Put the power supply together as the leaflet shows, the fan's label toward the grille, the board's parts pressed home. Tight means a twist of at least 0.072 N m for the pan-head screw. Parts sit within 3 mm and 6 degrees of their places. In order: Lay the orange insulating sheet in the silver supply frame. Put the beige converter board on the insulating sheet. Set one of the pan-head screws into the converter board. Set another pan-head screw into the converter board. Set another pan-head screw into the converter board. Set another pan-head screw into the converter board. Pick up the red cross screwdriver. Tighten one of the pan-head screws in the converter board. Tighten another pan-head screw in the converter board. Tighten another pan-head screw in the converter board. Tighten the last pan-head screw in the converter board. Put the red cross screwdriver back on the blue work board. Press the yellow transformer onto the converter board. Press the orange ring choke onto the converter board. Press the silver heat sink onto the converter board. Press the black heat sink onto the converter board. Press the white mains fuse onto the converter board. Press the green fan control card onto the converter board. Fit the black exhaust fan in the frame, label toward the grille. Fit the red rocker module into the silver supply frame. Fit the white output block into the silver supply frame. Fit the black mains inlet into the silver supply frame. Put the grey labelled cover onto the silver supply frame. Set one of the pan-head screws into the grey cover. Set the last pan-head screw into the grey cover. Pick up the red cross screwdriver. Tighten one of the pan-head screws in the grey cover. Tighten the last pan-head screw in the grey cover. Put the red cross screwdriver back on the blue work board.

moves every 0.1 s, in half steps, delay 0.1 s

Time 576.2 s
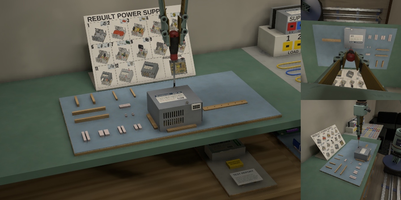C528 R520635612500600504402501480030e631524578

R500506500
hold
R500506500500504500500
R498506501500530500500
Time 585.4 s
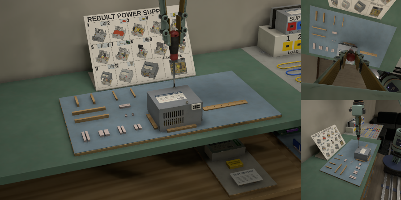C528 R520635614499600497597501523030e630526583

R503506501503582501500
R503506501503580501500
R502506499502580499500
R502506499502580499500
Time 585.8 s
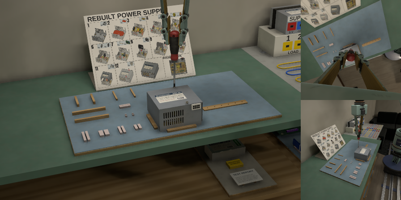C528 R521635614498600498593501463030e632524582

R501506497503580501500
R502506496503580501500
R501506497502578499500
R499506498500578500500
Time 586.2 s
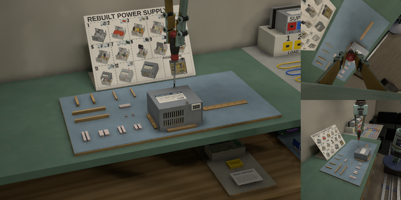C528 R521635613497600500556501417030e633523580

R498506497500580500500
R498500497503562501500
R499492498503528501500
R498488501501490502500
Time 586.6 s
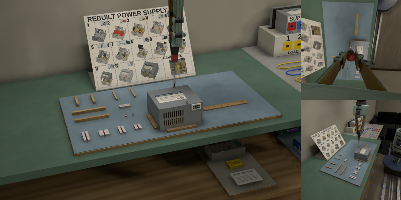C528 R521635612498600501517502401030e633523579

R499490503500452500500
R499496503500428500500
R499500503500422500500
R499498503500422500500
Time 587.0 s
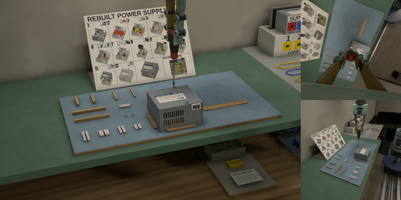C528 R521633613497600500560502420030e633522580

R499500503500422500500
R499502503499422498500
R499500503500422500500
R498500504500422500500
